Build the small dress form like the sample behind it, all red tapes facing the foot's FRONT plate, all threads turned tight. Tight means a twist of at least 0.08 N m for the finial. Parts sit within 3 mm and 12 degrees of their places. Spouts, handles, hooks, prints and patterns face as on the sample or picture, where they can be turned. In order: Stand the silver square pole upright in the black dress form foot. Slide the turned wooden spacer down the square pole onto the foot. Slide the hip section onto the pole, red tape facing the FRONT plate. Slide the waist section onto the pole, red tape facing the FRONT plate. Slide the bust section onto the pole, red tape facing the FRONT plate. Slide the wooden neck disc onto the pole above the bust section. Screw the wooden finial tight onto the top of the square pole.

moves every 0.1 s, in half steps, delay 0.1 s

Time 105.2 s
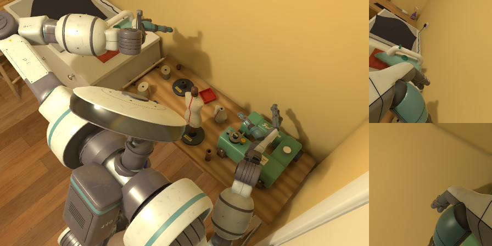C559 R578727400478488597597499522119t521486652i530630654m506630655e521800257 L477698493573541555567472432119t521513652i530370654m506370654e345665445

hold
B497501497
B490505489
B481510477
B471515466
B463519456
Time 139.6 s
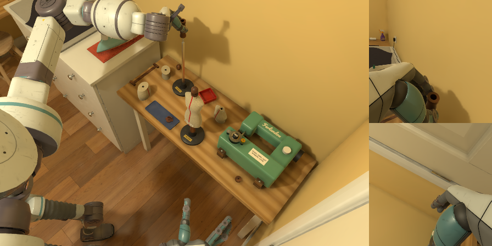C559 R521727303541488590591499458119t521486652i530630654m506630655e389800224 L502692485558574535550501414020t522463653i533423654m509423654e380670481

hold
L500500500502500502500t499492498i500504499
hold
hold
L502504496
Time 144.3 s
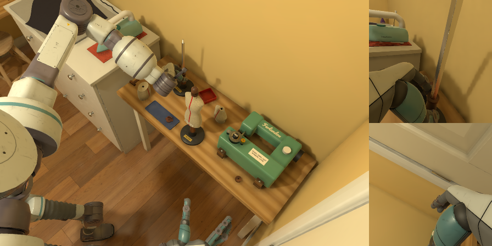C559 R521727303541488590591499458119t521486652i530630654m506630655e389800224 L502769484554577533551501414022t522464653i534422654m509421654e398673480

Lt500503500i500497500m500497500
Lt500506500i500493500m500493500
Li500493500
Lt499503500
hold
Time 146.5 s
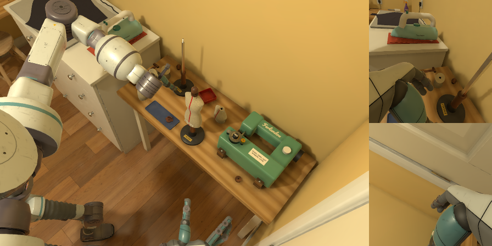C559 R521727303541488590591499458119t521486652i530630654m506630655e389800224 L481755460554579530567483427078t521491653i534394655m509393654e383678482

L398538491516470505500e504510500
L400536494518470505500
Re500500500 L406536494516474507500e524488498
L418530497514476507500e536466494
L440522500512482505500e538462494
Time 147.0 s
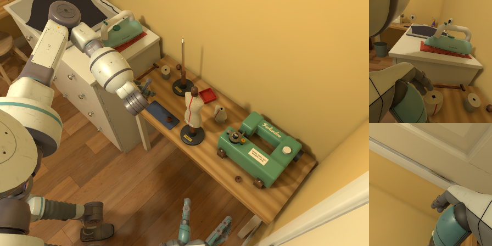C559 R521727303541488590591499458119t521486652i530630654m506630655e389800224 L454764458540574554584495446078t521491653i534393655m509393654e384680482

L460514499508488503500e537466492
L478508501504492502500
hold
hold
hold
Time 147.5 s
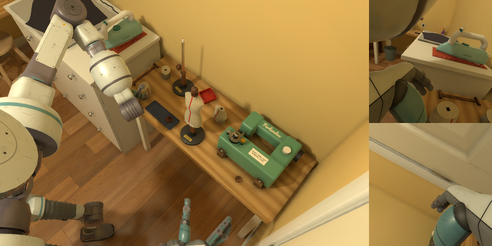C559 R521727303541488590591499458119t521486652i530630654m506630655e389800224 L444767458533571562589499454078t521491653i534393655m509393654e391674481

L504506506t501497500i500502500m500501500e510492497
L507516512t501496500i500501500e520482495
L513528523t501491500i499504500m500503500e537468490
L516540531t500499500i500501500m500501500e557454484
L518546537m500502500e568452478
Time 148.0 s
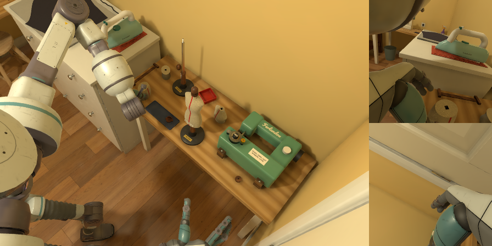C559 R521727303541488590591499458119t521486652i530630654m506630655e389800224 L445771461532571562589500454072t522487653i534395655m509394654e395670480

L518546537m500501500e555474482
L516538531498498502500e533496490
L512530525
L511522521
L507516514
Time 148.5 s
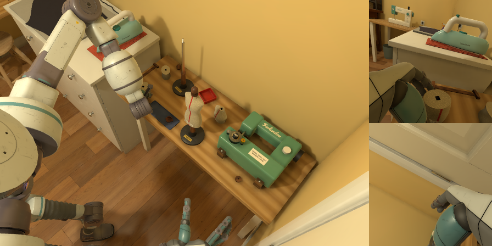C559 R521726303541488590591499458119t521486652i530630654m506630655e389800224 L449782470531571563589500455072t522488653i534396654m509396654e408664476

hold
L500502500
Lt500498500i500502500m500502500
Lt500494500i500505500m500505500
Li500505500m500505500
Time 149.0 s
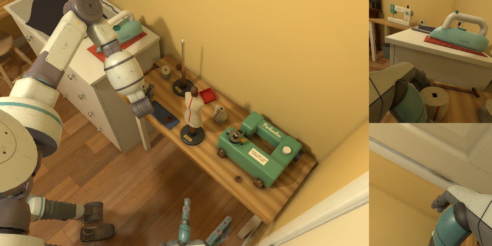C559 R521727303541488590591499458119t521486652i530630654m506630655e389800224 L450784472531572562589500455070t522487653i534397654m509397654e409665476

Lt500495500i500505500m500505500
Lt500496500i500505500m500505500
Li500505500m500505500
Lt500497500i500505500m500505500
Lt500501500i500505500m500499500
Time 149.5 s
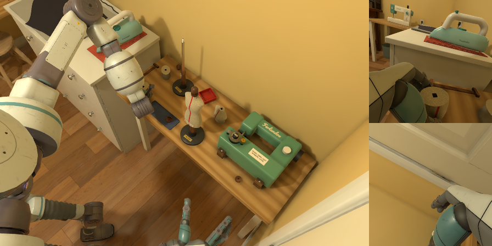C559 R521727303541488590591499458119t521486652i530630654m506630655e389800224 L450784472531572562589500455056t522481653i534405655m509404655e409665476

Lt500498500i500501500m500501500
Lt500490499i499503500m500505499
Lt501482498i499506499m500509498
Lt501481497i499508498m500509497
L500498500t501480497i499510498m500511497
L500488500
L500476500
